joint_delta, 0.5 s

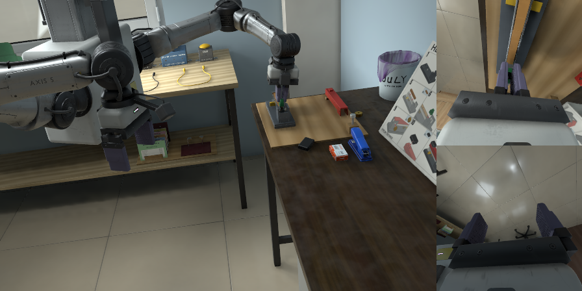R joints -7 114 20 116 117 -89 32, 380 -423 275, 0 0 -100, 0 -100 0, 94. L joints 103 53 -110 101 103 -82 -24, 508 300 92, -12 -5 -99, 92 36 -14, 9. Torso joints 180. Base. Camera 837 -1093 669, -34 82 -46, 94 32 -12

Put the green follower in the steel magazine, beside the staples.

L490503499495501501492498 B500500500
